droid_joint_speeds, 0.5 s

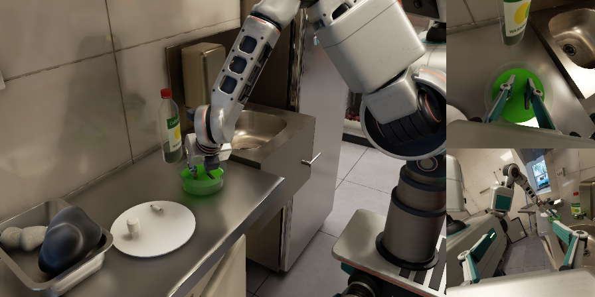R joints 55 41 -19 128 -71 72 -36, 366 -75 297, -21 98 -7, 97 19 -17, 144. L joints 151 10 136 117 61 66 -157, 522 469 30, 50 -36 -78, -59 -81 0, 28. Torso joints 230. Camera -43 1116 550, 53 -71 -47, -81 -59 -3

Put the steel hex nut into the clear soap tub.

[0.00, 0.00, 0.00, 0.00, 0.00, 0.00, 0.00, 0.00, 0.21, -0.18, -0.13, -0.05, -0.32, 0.20, 0.28, 0.81, 0.000]
